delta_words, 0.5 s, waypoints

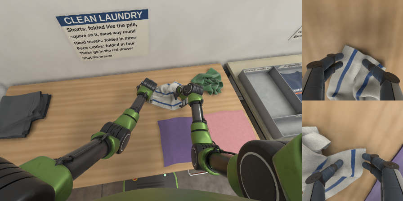R 192 871 491, 0 100 0, 55 0 -84, 44, tips 0 -31 146, 12 31 147, -12 30 146. L -8 871 532, 0 100 0, 6 0 100, 45, tips 0 32 146, 12 -30 147, -12 -30 147. Base. Head -5 60. Camera 1705, 0 87 50, 100 0 0

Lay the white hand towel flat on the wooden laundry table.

R down 15 tipaway 0 open 1t500500500i500500500m500501500 L down 15 away 1 tipaway 0 open 1t500500500i500500500m500500500 B500500500 E501500
